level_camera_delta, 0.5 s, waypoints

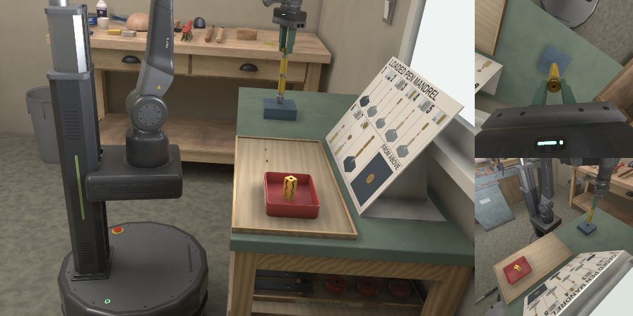R 174 279 1384, 0 100 0, -55 0 83, 26. Camera 1346, 3 44 90, 100 -6 0

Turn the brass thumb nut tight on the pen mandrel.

R500501501500463500511
